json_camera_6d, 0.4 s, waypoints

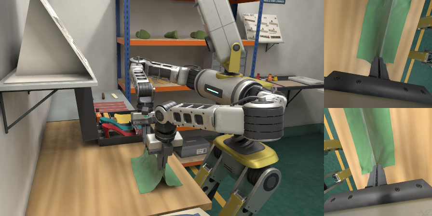R -63 135 1074, 3 99 10, -96 6 -29, 2. L -2 195 890, -9 87 49, 96 -7 29, 2. Base. Camera 531, 2 -95 -30
{"right": {"position": [-0.063, 0.135, 1.074], "rotation": [0.292, 0.082, -0.953, -0.956, 0.061, -0.288], "gripper": 0.002}, "left": {"position": [-0.002, 0.195, 0.890], "rotation": [-0.282, -0.491, 0.824, 0.955, -0.066, 0.288], "gripper": 0.002}, "base": [0.000, 0.000, 0.000]}

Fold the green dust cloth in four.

{"right": {"position": [-0.032, 0.070, 1.076], "rotation": [0.287, 0.097, -0.953, -0.949, 0.162, -0.269], "gripper": 0.000}, "left": {"position": [0.032, 0.128, 0.895], "rotation": [-0.316, -0.474, 0.822, 0.949, -0.166, 0.269], "gripper": 0.000}, "base": [0.000, 0.000, 0.000]}
